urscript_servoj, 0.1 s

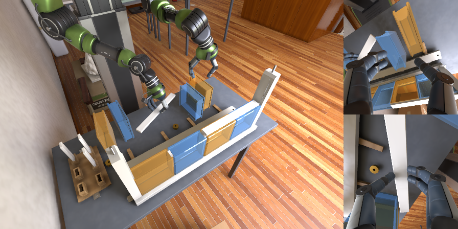R joints -40 -3 76 -16 -38 -155, 396 23 101, -3 -2 -100, -90 -42 3, 24, tips 0 -20 144, 12 21 146, -12 21 146. L joints -3 -8 104 -31 -82 -119, 426 252 230, -10 -6 -99, 51 85 -11, 58, tips 0 38 145, 12 -37 146, -12 -36 146. Torso joints 835. Base. Camera 935 -214 706, -58 34 -74, 53 84 -3
servoj([-0.7068, -0.0464, 1.3283, -0.2868, -0.6551, -2.7065]) # right
rq_move(206) # right
set_thumb([0.000, -0.020, 0.144]) # right
set_index([0.012, 0.021, 0.146]) # right
set_middle([-0.012, 0.021, 0.146]) # right
servoj([-0.0479, -0.1336, 1.8127, -0.5436, -1.4358, -2.0756]) # left
rq_move(138) # left
set_thumb([0.000, 0.038, 0.145]) # left
set_index([0.012, -0.037, 0.146]) # left
set_middle([-0.012, -0.036, 0.146]) # left
set_torso([0.835])
set_base([0.000, 0.000, 0.0000])

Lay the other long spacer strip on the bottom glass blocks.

servoj([-0.5613, 0.0216, 1.3615, -0.1868, -0.7296, -2.8546]) # right
rq_move(237) # right
set_thumb([0.000, -0.007, 0.139]) # right
set_index([0.012, 0.009, 0.142]) # right
set_middle([-0.012, 0.009, 0.142]) # right
servoj([-0.1382, -0.1157, 1.7358, -0.6388, -1.5298, -1.7922]) # left
set_middle([-0.012, -0.037, 0.146]) # left
set_base([0.000, 0.000, -0.0001])
